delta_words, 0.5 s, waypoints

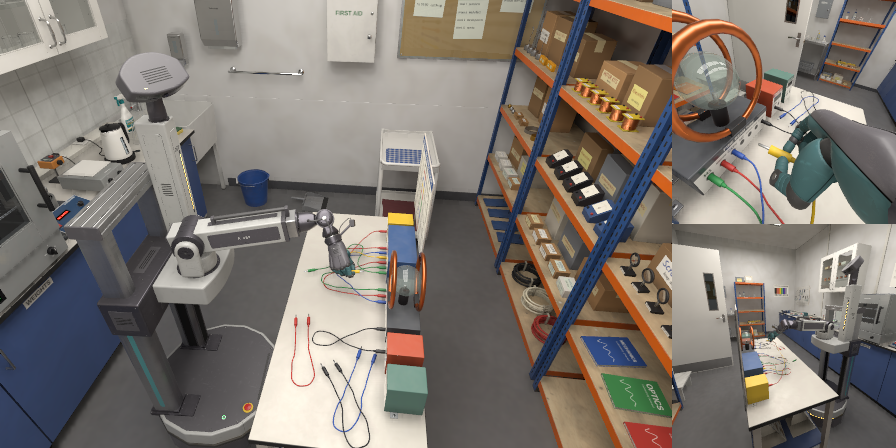R 72 999 1056, 48 88 1, -1 1 -100, 0, tips 19 37 104, 19 58 103, 7 32 70, -8 29 64, -17 31 57. Base. Camera 1152, 0 59 81, 100 -1 0

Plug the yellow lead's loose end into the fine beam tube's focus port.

R right 27 down 99 near 80 tipnear 1 cw 5t500508495i502491494m500500500r500499499l501500501 B500499500
